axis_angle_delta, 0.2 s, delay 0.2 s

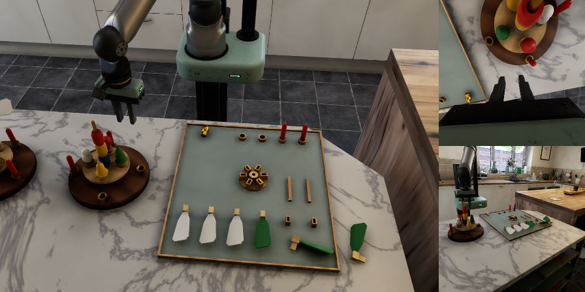R 547 -157 1000, 1 0 -100, -14 -99 0, 26. Base. Camera 1302 162 1699, -69 -6 -72, -9 100 0

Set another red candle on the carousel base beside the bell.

position: -1.8 9.5 0.6; rotation: -0.15 -0.73 -0.67 2.1
base: 0.0 0.0 0.0
